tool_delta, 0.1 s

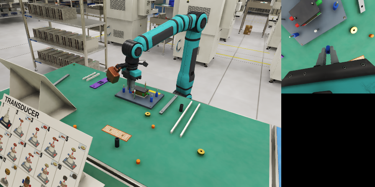R -25 537 971, 0 100 -1, 68 0 -73, 14. Camera 1460, 3 50 86, 100 -6 0

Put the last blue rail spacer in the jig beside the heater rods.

R559429501501500514486
